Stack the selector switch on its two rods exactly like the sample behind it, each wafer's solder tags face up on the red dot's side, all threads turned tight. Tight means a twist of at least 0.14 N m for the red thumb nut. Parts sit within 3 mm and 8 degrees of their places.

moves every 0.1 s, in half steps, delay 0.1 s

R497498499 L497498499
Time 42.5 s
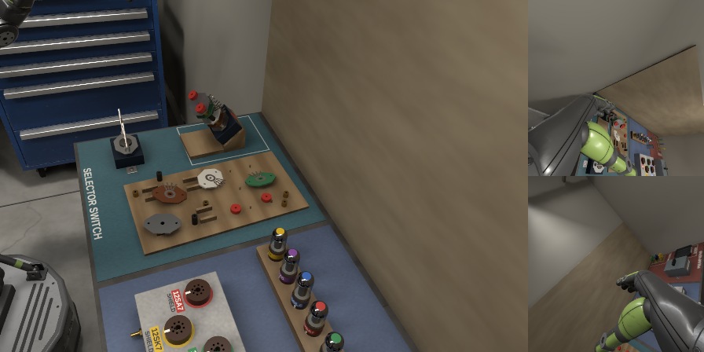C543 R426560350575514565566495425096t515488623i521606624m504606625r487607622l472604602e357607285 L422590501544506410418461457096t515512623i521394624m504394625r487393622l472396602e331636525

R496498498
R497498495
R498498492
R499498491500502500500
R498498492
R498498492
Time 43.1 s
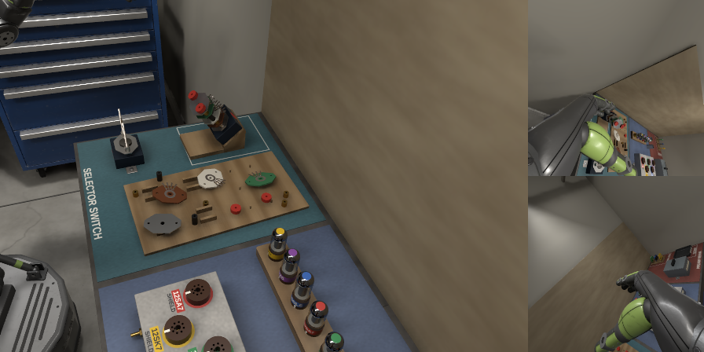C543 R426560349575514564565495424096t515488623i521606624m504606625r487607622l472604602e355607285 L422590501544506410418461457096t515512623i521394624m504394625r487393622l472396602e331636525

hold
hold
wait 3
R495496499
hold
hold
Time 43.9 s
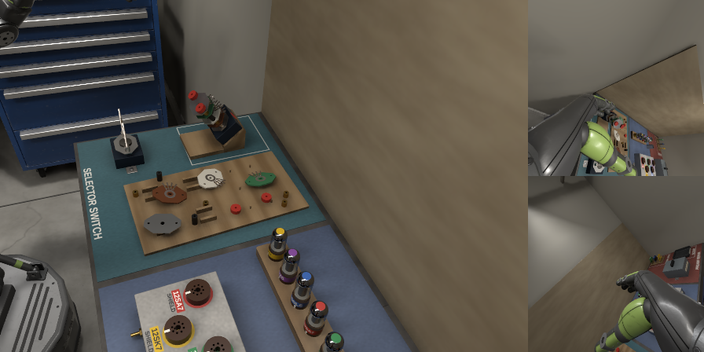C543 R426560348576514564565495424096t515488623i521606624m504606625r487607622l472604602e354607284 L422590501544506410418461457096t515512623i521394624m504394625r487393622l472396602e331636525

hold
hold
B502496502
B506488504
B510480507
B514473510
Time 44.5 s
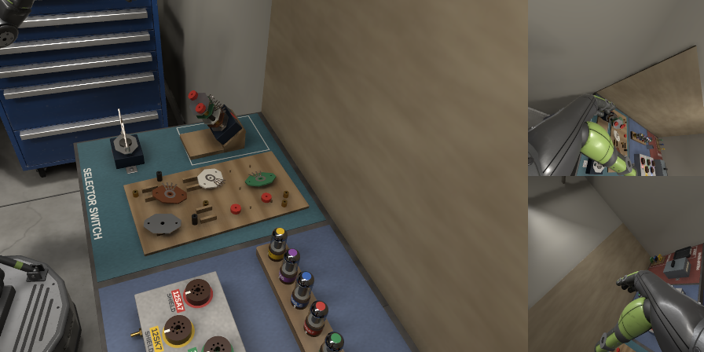C543 R427560347575514565566495425096t515488623i521606624m504606625r487607622l472604602e358607280 L422590500545505411419461457096t515512623i521394624m504394625r487393622l472396602e332636521

B518466513
B522459515
B524453517
B527448519
B529445520
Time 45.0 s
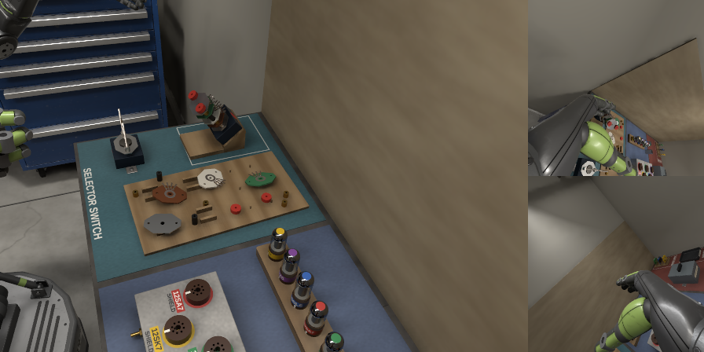C543 R445560333571514569570495428096t515488623i521606624m504606625r487607622l472604602e380607263 L431590485549506413421461452096t515512623i521394624m504394625r487393622l472396602e340636501

B531442521
B532440522
B533438523
B533438524
R499498498 B533438523
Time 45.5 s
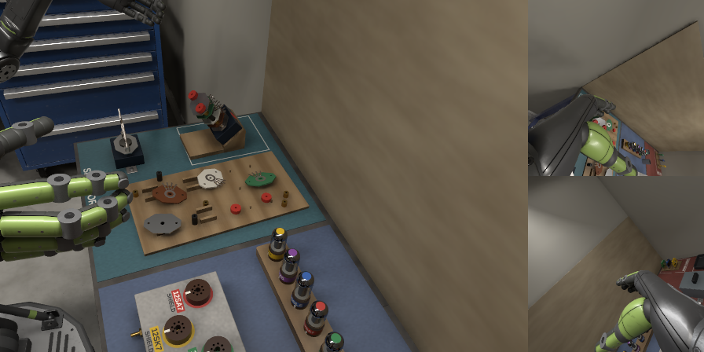C543 R472560315566514574575495434096t515488623i521606624m504606625r487607622l472604602e414607239 L446590465556506418425461446096t515512623i521394624m504394625r487393622l472396602e354636473

B532440522
B531442521
B528446520
B526449519
B523455517
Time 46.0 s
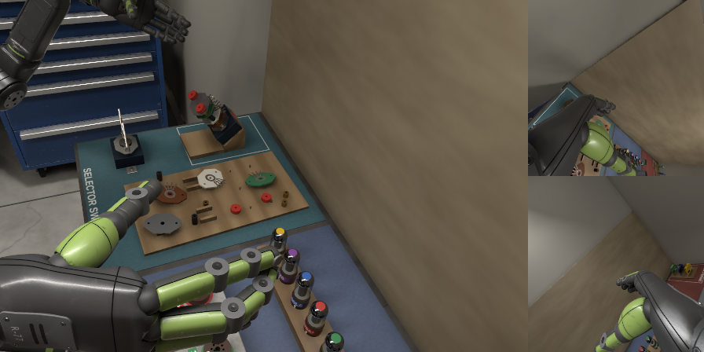C543 R500560299559514579580496441096t515488623i521606624m504606625r487607622l472604602e446607219 L461590447563506422430461440096t515512623i521394624m504394625r487393622l472396602e368636448

B521461515
B517468512
B513475509
B509482506
B506490504
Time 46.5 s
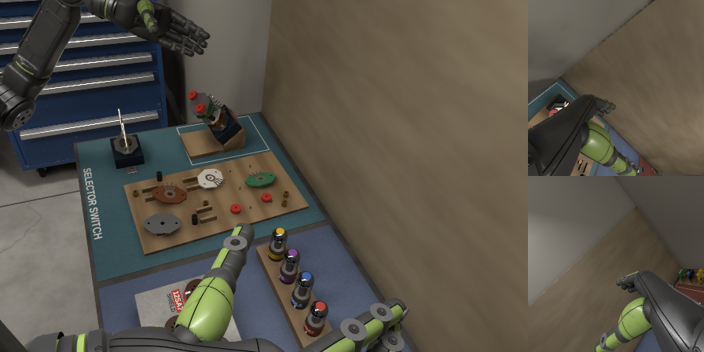C543 R516560291555514582583496445096t515488623i521606624m504606625r487607622l472604602e464607210 L471590437566506425433461437096t515512623i521394624m504394625r487393622l472396602e376636436

hold
hold
hold
hold
hold
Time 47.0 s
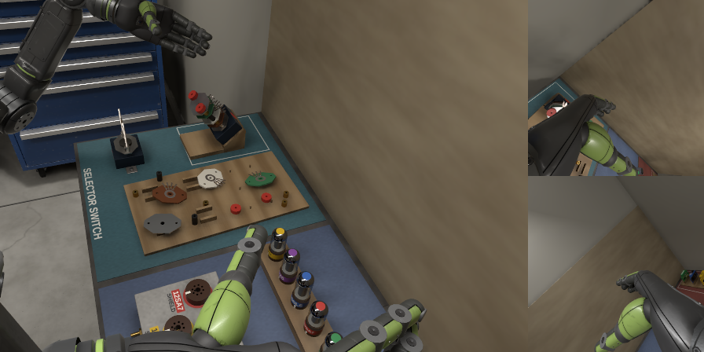C543 R516560291555514582583495445096t515488623i521606624m504606625r487607622l472604602e465607210 L471590437567506426433461437096t515512623i521394624m504394625r487393622l472396602e377636435

hold
Li499500500m500504500
Li498500500m500524497r500516501l500505502
Li496500500m501550480r500543492l502529507
Li495500500m502554456r502561465l506557491
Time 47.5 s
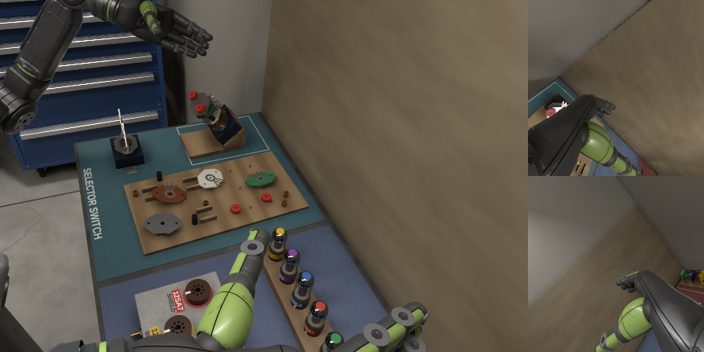C543 R517560291555514582583495445096t515488623i521606624m504606625r487607622l472604602e465607210 L471590437567506426433461437094t515512623i520394624m504411624r487404623l472400604e377636435

Lm502532457r503546448l507557463
Lm501511475l504531455
Ll500507469
Lm500501495l500500490
Lr500500496l501499495
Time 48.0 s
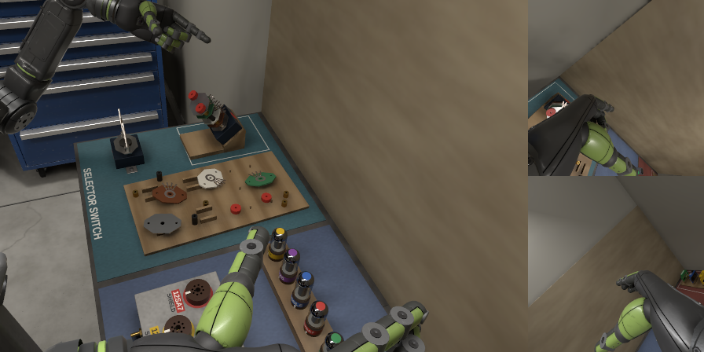C543 R517560291555514582583495445096t515488623i521606624m504606625r487607622l472604602e465607210 L471590437567506426433461437071t515512623i515396624m506456578r490460570l478462563e377636435

L499498498
L500502493503504501500r500500498l501500498
L503506486507508500500r500500499
L509510480512512500500
L514514473514518501500
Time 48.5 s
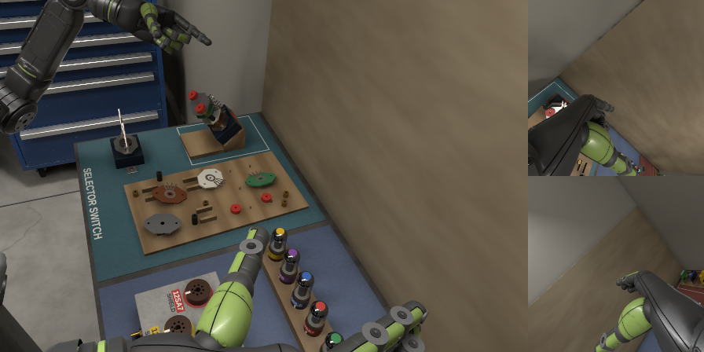C543 R517560291555514582583495445096t515488623i521606624m504606625r487607622l472604602e465607210 L472591435564509423431463438071t515512623i515396624m506456574r490460567l479461560e378636435

L516520465518522503500l500499500
L517524459523526503500
L518528452526532501500
L519532446529536499500
L516536441531542498500
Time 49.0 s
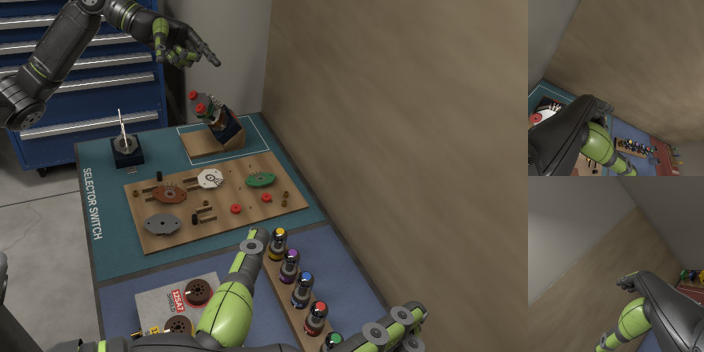C543 R517560291555514582583495445096t515488623i521606624m504606625r487607622l472604602e465607210 L476599424543526414417473451071t515512623i515396624m506456574r490460566l479461559e384634436

L514538438534546494500e532488502
L511540437535550493500e531484505
L507542438536554490500e535480504
L502542438537558487500e537480503
L499544440536562486500e539478502
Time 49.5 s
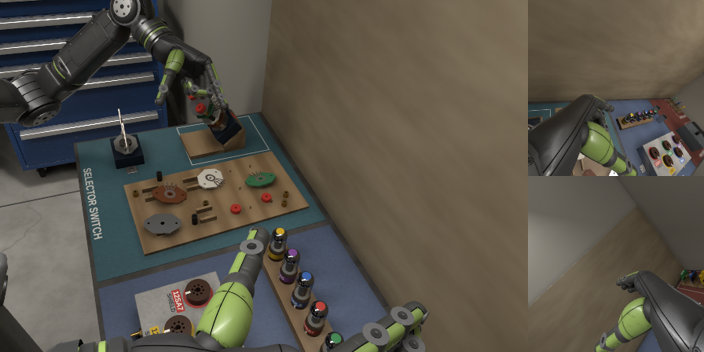C543 R517560291555514582583495445096t515488623i521606624m504606625r487607622l472604602e465607210 L479611408505553415401489488071t515512623i515396624m506456574r490460566l479461559e394630437

L495546445534566482500e539476502
L491546450531570479500e539472502
L487544459529568478500e538470501
L485542467526570477500e538468501
L484540474523570477500e538466501
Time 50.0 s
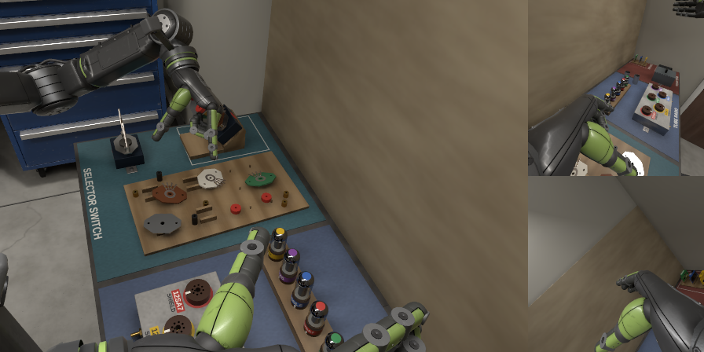C543 R517560291555514582583495445096t515488623i521606624m504606625r487607622l472604602e465607210 L475625395470577444412500548071t515512623i515396624m506456574r490460566l479461560e404622437

L484538482519570477500e537466499
L484534489514570477500e534464498
L484532496510568478500e531464498
L485530502505566478500e529460499
L486524508502562480500e527460498
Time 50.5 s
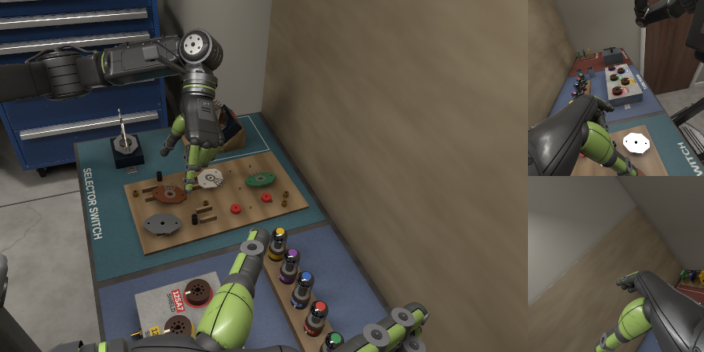C543 R517560291555514582583495445096t515488623i521606624m504606625r487607622l472604602e465607210 L471636393461590479460504592071t515512623i515396624m506456574r490460566l479461560e412612437

L488520514500560481500e524462497
L488516519497556483500e521466497
L489514521496552486500e523464495
L490510522494546487500e517464497
L491506524493542488500e519466496
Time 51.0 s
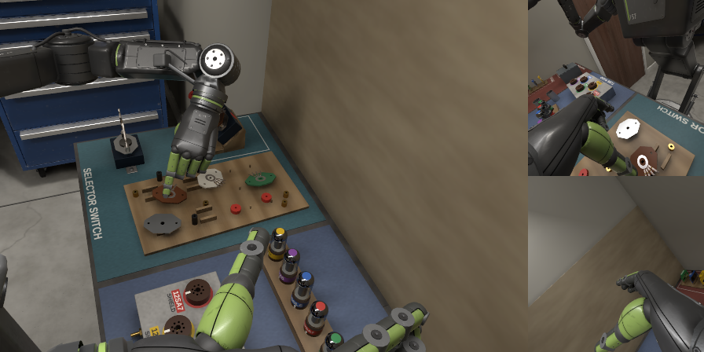C543 R517560291555514582583495445096t515488623i521606624m504606625r487607622l472604602e465607210 L469641399469595496512508599071t515512623i515396624m506456574r490460566l479461560e418603437

L491504524492538491500e516470495
L493502523492534491500e516472495
L495498522490530492500e511474496
L494496520491524494500e510478497
L494496518494520494500e510480497
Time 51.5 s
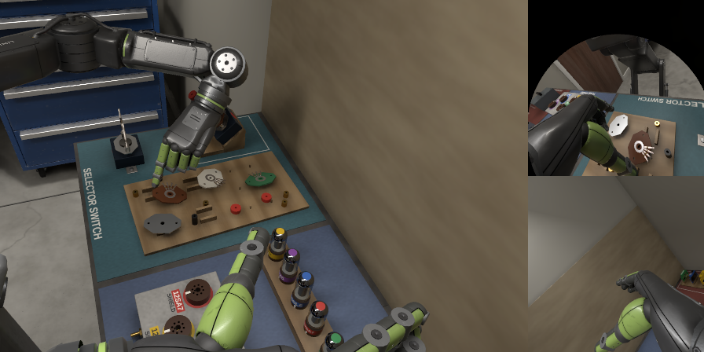C543 R517560291555514582583495445096t515488623i521606624m504606625r487607622l472604602e465607210 L468642405475597497544513589071t515512623i515396624m506456574r490460566l479461559e421595436

L495498515495516496500e505482497
L495498510496512498500e505488497
L495496508496508498500e502492499
hold
L498498504500502500500
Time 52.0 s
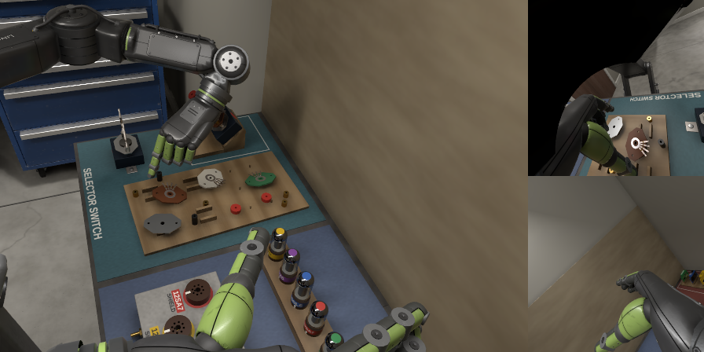C543 R517560291555514582583495445096t515488623i521606624m504606625r487607622l472604602e465607210 L467642408478597496554516583071t515512623i515396624m506456574r490460566l479461559e421592436

hold
hold
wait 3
L496496500
hold
L496498500
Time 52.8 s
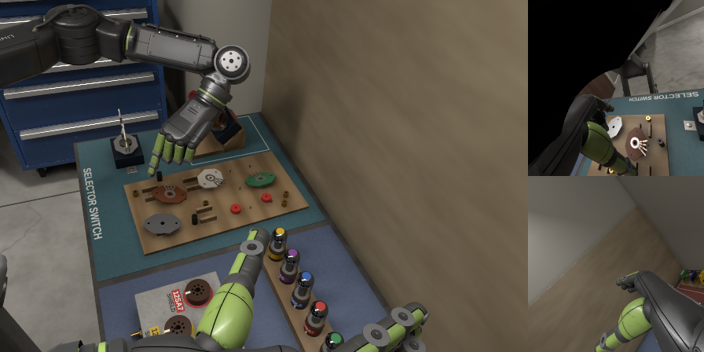C543 R517560291555514582583495445096t515488623i521606624m504606625r487607622l472604602e465607210 L467641408478597496555516582071t515512623i515396624m506456574r490460566l479461560e421592436

hold
hold
L495504499t500495501i500505501
L493510497t500488501i500512501
L492520495t500486501i500511500
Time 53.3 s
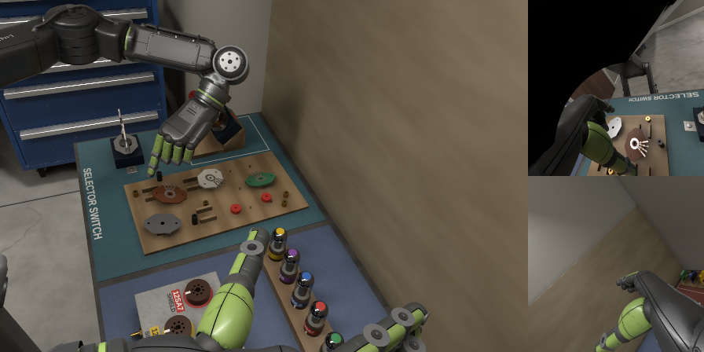C543 R517560291555514582583495445096t515488623i521606624m504606625r487607622l472604602e465607210 L466643408478597496555516582062t515506624i515403626m506456574r490460566l479461560e421593436

L492528495t500487500i500507499
L491536496503502501500t500488500i500509499
L492538498t500498500i500502500
L493534497t500489500i500512500m500500499r500499498l500500499
L496528498t500496500i500505500m500501500r500499500l500501500
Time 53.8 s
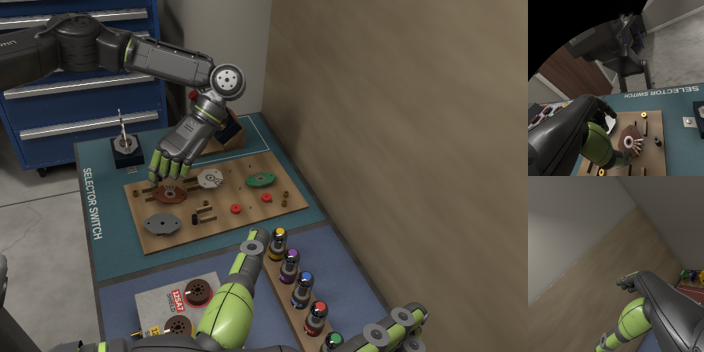C543 R517560291555514582583495445096t515488623i521606624m504606625r487607622l472604602e465607210 L465652407477597498555515582040t515491625i515416626m506456574r490460566l479461559e420597436

L497520499i500504500
L497514499t500493499i500508499r499500500
L497506499t501481497i502520496m500500497r500500497l500499498
Lt500501500i500498500m500499500r500501500l500499500
Lr500500501l500500501
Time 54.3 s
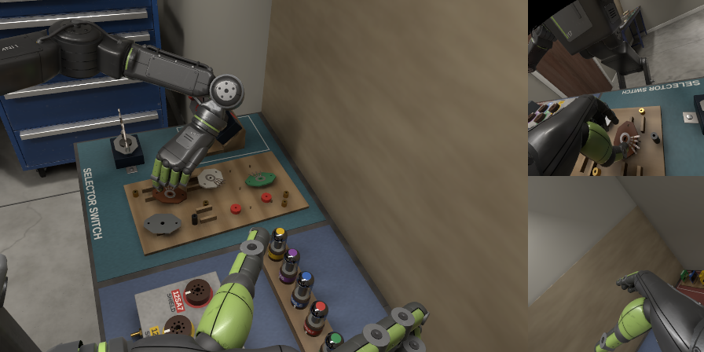C543 R517560291555514582583495445096t515488623i521606624m504606625r487607622l472604602e465607210 L464656407477597498555515582017t516476623i516432624m506457572r490460564l479461558e421599436

Lt499510501
Lm500500501
L498500501
L501512502498500501500
L505522501e512508488
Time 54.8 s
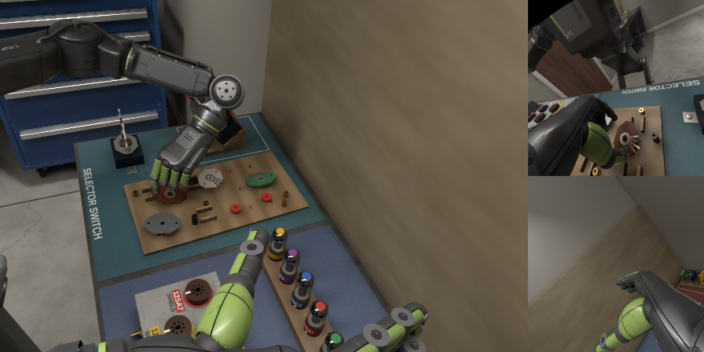C543 R517560291555514582583495445096t515488623i521606624m504606625r487607622l472604602e465607210 L465657407477597497555515582033t515486624i515420625m506456574r490460566l478461560e421600435

L502524499497500499500e509506492
L497518499
L493512500
L494506501
hold
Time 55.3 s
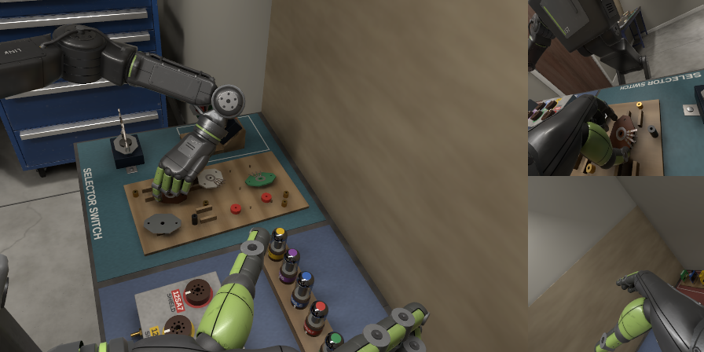C543 R517560291555514582583495445096t515488623i521606624m504606625r487607622l472604602e465607210 L465661407477597496555516582033t515486624i515420625m506456574r490460566l478461560e422601434

L498502501
hold
L497500499
hold
hold
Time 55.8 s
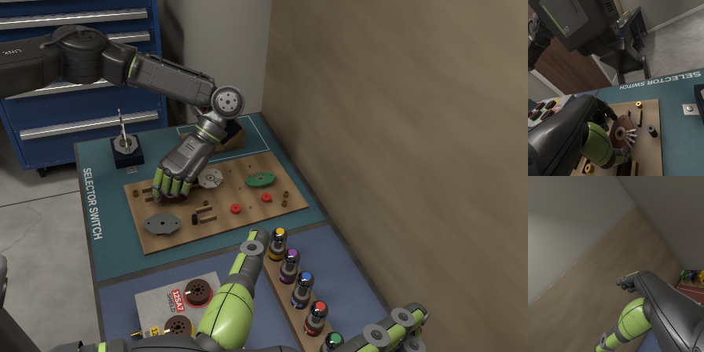C543 R517560291555514582583495445096t515488623i521606624m504606625r487607622l472604602e465607210 L465662407477597496555516582034t515487624i515420625m506456574r490460566l478461560e422601434

Lt501496500i500503500
Lt501491500i501508500m500500498r500500498l500500498
Lm500500497r500500497
Lt500491499i500508499m500500497l501500497
Lt500492499i500509499m500500497r500499498l501499498
Lt500491499i500507499m500500497r500499498l501499498
Lt501490499i501508499m500500497r500499498l500499498
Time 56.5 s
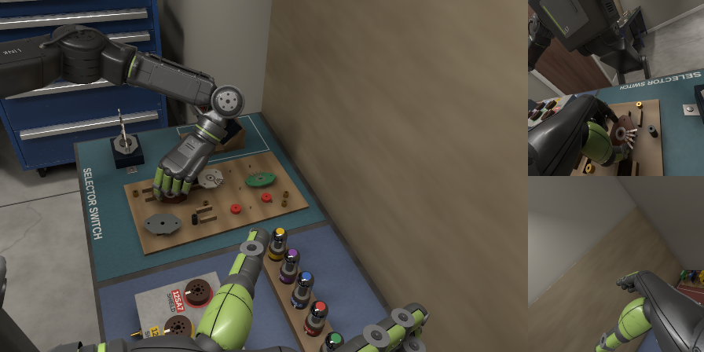C543 R517560291555514582583495445096t515488623i521606624m504606625r487607622l472604602e465607210 L465661407477597496555516582026t515481624i515425625m506456570r490459563l479460557e422601434

Lt501489498i501510498m500500497r500499497
Lt501488498i501511498l500499498
L496500500t501487498i501512498m500500498
Lt501485497i501513498r500500498l500500498
L497498499t501484497i501514498m500499498
Lt502483497i502515497r500499498l500500499
L497494499t502482496i502517496m500499498l500499499
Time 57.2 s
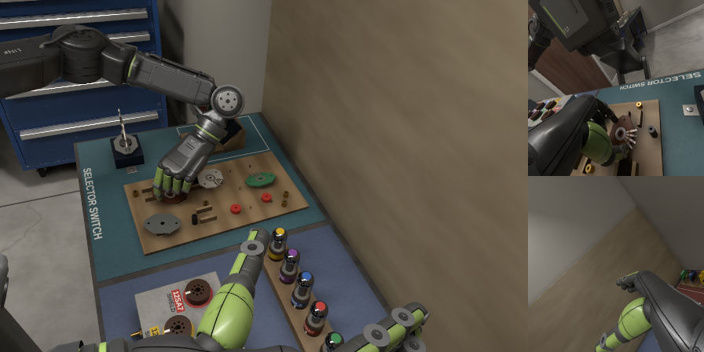C543 R517560291555514582583495445096t515488623i521606624m504606625r487607622l472604602e465607210 L465661407477597496555516582026t515481624i515425625m506455565r490458558l478459553e422601434

L498490501
L498484501
L497472502500498500500t501481496i502517496m500500499r499500499l500500499
L495458503502496499500
L486440511506484491500
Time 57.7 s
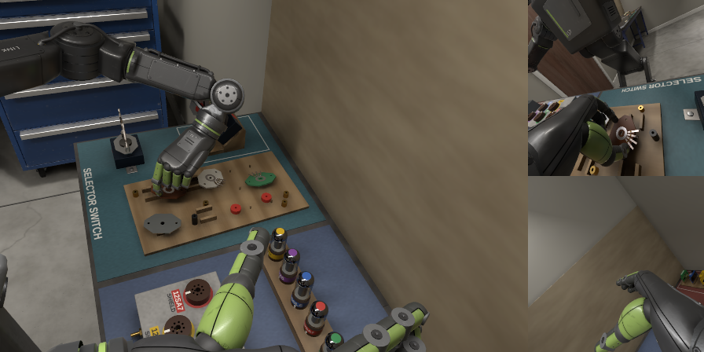C543 R517560291555514582583495445096t515488623i521606624m504606625r487607622l472604602e465607210 L465656407478597496554516583026t515481624i516425625m506455563r490457557l478458551e420599436

L475426517510472482500
L466428525515460467500e393454560
L459442529519454454500e365458558
L456456531518450449500e346472546
L454464532515446451500
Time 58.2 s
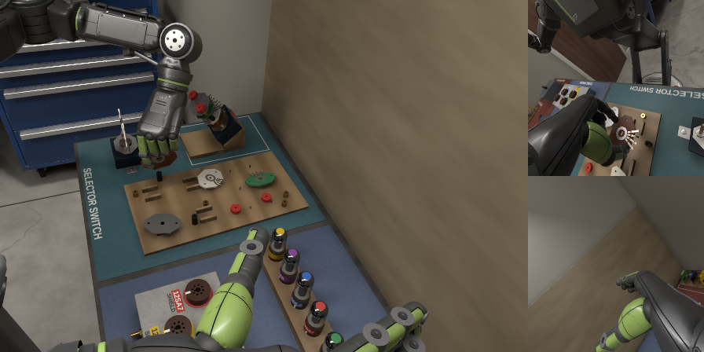C543 R517560291555514582583495445096t515488623i521606624m504606625r487607622l472604602e465607210 L457640414510599509521489597026t515481624i516425625m506455563r489458556l478458551e389589449

L453468538505440462500
L451468543498432473500
L451474546491428485500
L451478546486428492500
L453482547482430501500
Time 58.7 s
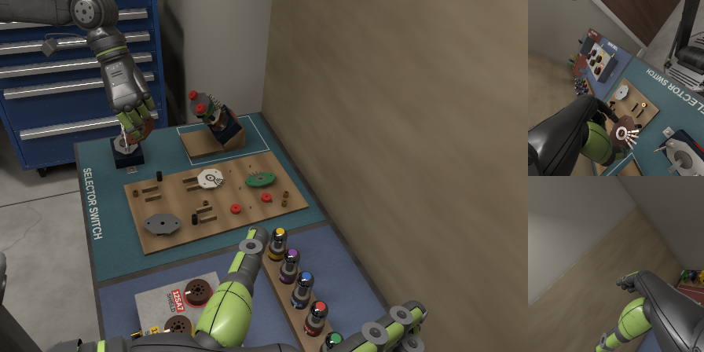C543 R517560291555514582583495445096t515488623i521606624m504606625r487607622l472604602e465607210 L445633425523596519457492590026t515481624i516425625m506455563r489458556l478458551e353588448

L458486546477432509500
L461494544472434519500
L466498541470440523500
L471504536476446519500
L474510530486456511500
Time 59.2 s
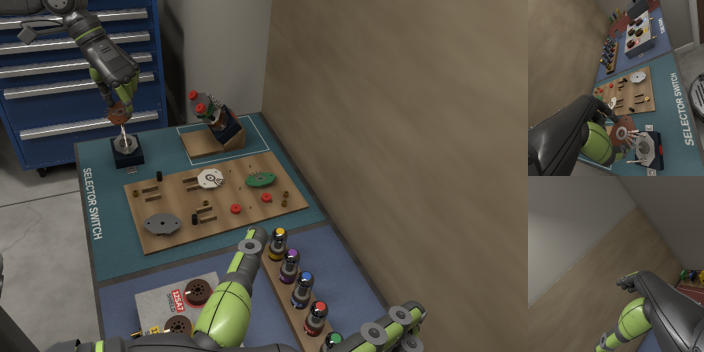C543 R517560291555514582583495445096t515488623i521606624m504606625r487607622l472604602e465607210 L435632436501600503415499552026t515481624i516425625m506455563r489458556l478458551e341588443

L482516520493470504500
L493518511498484501500e485504495
L499510503e496506500
Le498504501
hold
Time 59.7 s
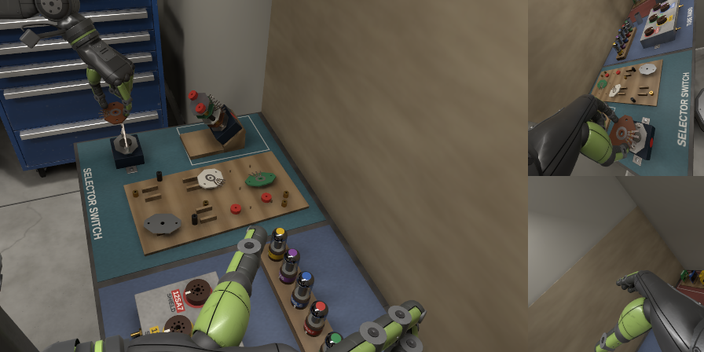C543 R517560291555514582583495445096t515488623i521606624m504606625r487607622l472604602e465607210 L432635439499600500408499539026t515481624i516425625m506455563r489458556l478458551e338589441

hold
hold
hold
L501498497
L503498498
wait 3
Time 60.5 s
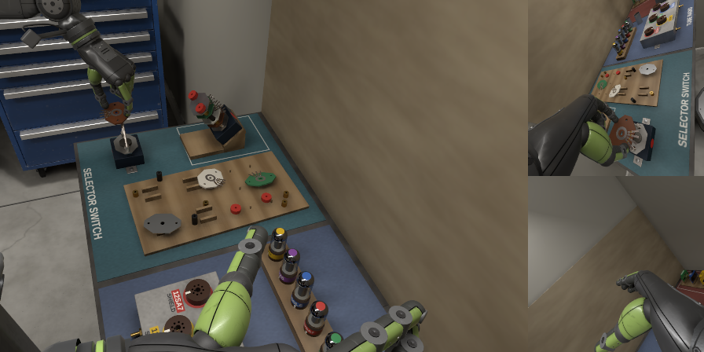C543 R517560291555514582583495445096t515488623i521606624m504606625r487607622l472604602e465607210 L433635439499600500408498539026t515481624i516425625m506455563r489458556l478458551e338589441

L503500501489496502500
L507500503480492502500
L507502503485494502500
L504502500
L503504501
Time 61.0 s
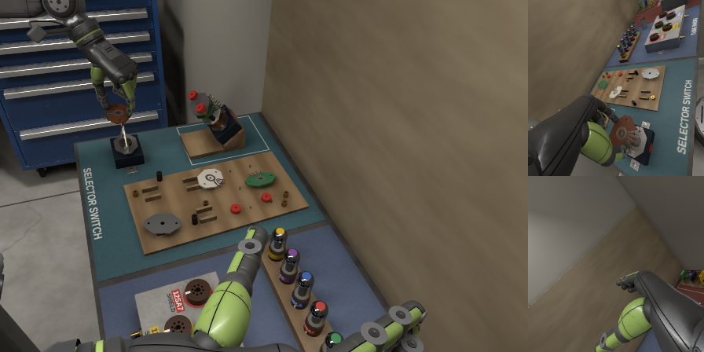C543 R517560291555514582583495445096t515488623i521606624m504606625r487607622l472604602e465607210 L434635439497600491407501536026t515481624i516425625m506455563r489458556l478458551e340589442

L502504499
L502504499
L502502499
L500504500
L500504500
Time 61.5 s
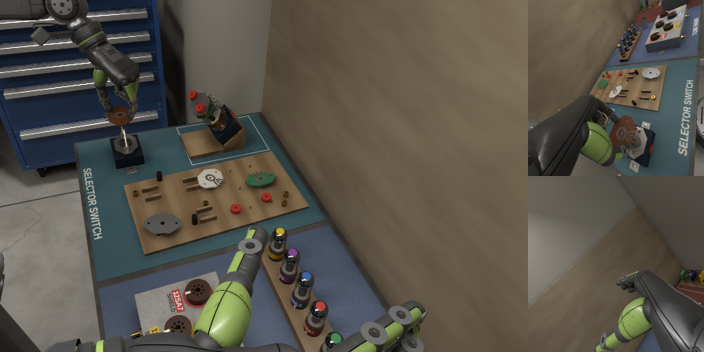C543 R517560291555514582583495445096t515488623i521606624m504606625r487607622l472604602e465607210 L434637439497600491407501536026t515481624i516425625m506455563r489458556l478458551e340589443

L500504500
L499502498
L499500498
hold
hold
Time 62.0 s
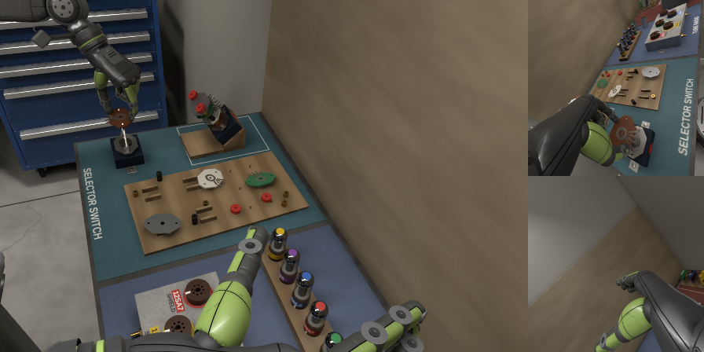C543 R517560291555514582583495445096t515488623i521606624m504606625r487607622l472604602e465607210 L434638439497600491407501536026t515481624i516425625m506455563r489458556l478458551e340589443

L500512500498502501500
L500526500
L500532500497502499500
L500530500497500499500
L500530500
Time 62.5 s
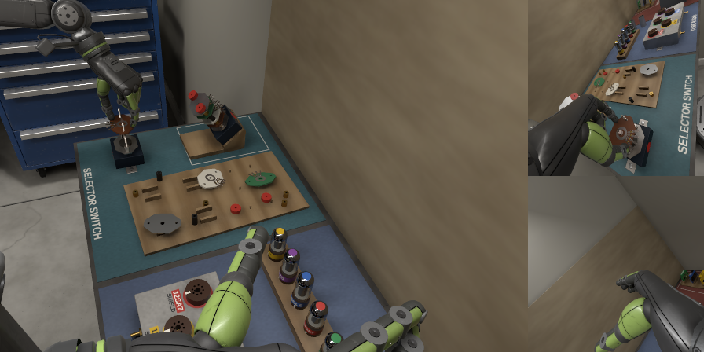C543 R517560291555514582583495445096t515488623i521606624m504606625r487607622l472604602e465607210 L434644439497599489407501537026t515481624i516425625m506455563r489458556l478458551e341589443

L499530498
L499530498
L500528500
L500520500
L499510498
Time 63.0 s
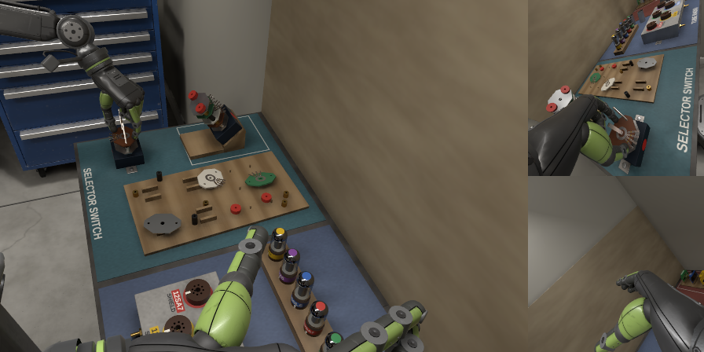C543 R517560291555514582583495445096t515488623i521606624m504606625r487607622l472604602e465607210 L434652439497599488407501537026t515481624i516425625m506455563r489458556l478458551e342589444

L499504498
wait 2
Lr500499499
Lt501487497i501512497m500501502r500500501l501500501
Lt501497499i500503499m500500506r501503504l501503503
Lt500503500i499497500m500501510r500502506l501502507
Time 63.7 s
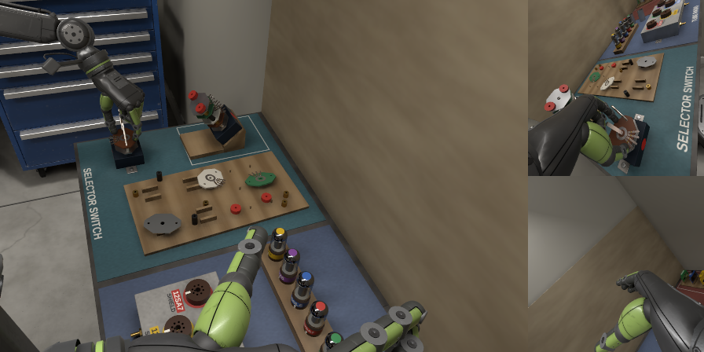C543 R517560291555514582583495445096t515488623i521606624m504606625r487607622l472604602e465607210 L434652439497599489407501536026t515481624i516425625m506456566r490458558l478459552e342589444

Lt500504500i499496500m500501508
Lt500505501i499495501m500501505r500500503
Li500496501m500500502r500500502l500500502
Lt500504500i500497500r500500502
Li500499500r500500502
Lr500500502
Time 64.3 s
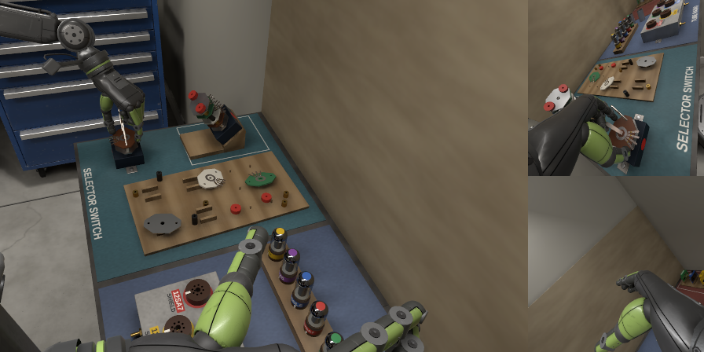C543 R517560291555514582583495445096t515488623i521606624m504606625r487607622l472604602e465607210 L434653439497599489407501537034t515487625i515419626m506457574r490459564l478461559e342589444

L500494500t500499500i500501500
L500480500t500492499i501507499m500500499
L500464500t500490499i501509499m500500497r500500498l501500498
L499444498t500501500i500499500m500500501r500500501l501500500
L499428498t500504501i500496501m500500501r500500501
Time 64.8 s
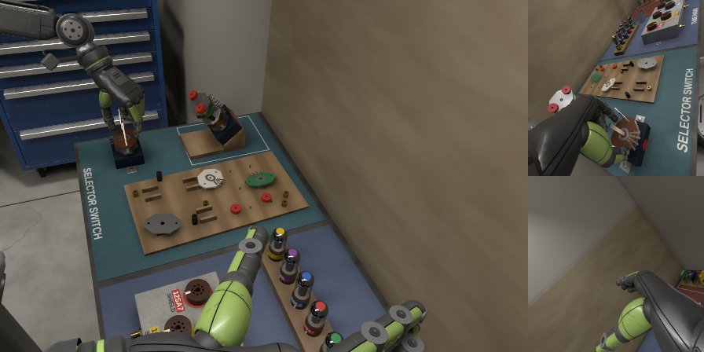C543 R517560291555514582583495445096t515488623i521606624m504606625r487607622l472604602e465607210 L435648440497599489407501537024t515480624i516426625m506456572r490460565l479461558e341589443

L501416497
L501412497i500499500l500500501
L499424498
L500448500
L502492499
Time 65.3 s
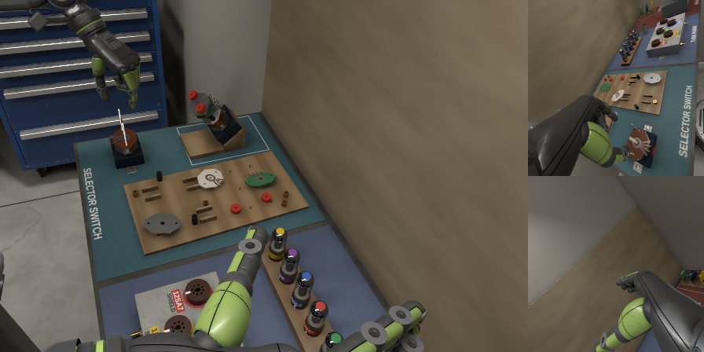C543 R517560291555514582583495445096t515488623i521606624m504606625r487607622l472604602e465607210 L435628440497599489407501536031t515485625i515421625m506456574r490460566l479461560e342588443

L500530500
L499542498
L499534498
L499518498
hold
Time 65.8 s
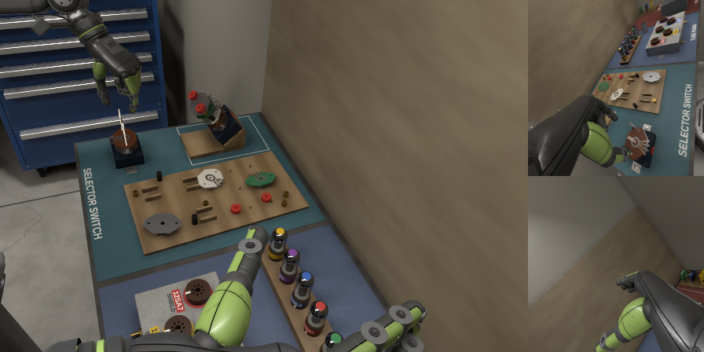C543 R517560291555514582583495445096t515488623i521606624m504606625r487607622l472604602e465607210 L435634440497599489407501536031t515485625i515421625m506456574r490460566l479461560e341588443

hold
hold
Lt500501500i500499500m500500501
Lt500507501i501492501m499499512
Lt500516500i504486501m499489532
Lt500521499i505478499m499461546
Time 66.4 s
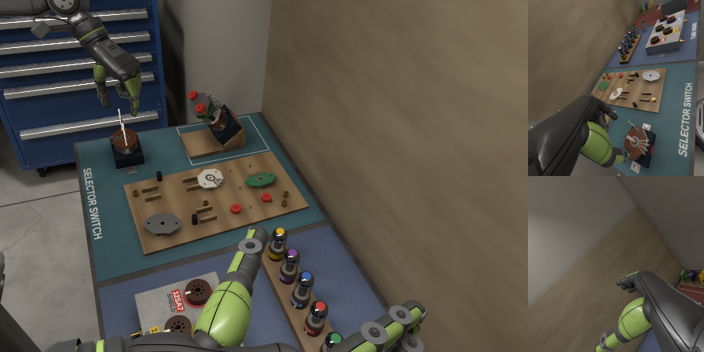C543 R517560291555514582583495445096t515488623i521606624m504606625r487607622l472604602e465607210 L435634440497599489407501536043t515492625i517413626m505455590r490460566l479461560e341588443

Lt501516499i505484499m501441536
Lt500512498i504492499m501450516
Li503496499m501477501
Lm501492499
hold
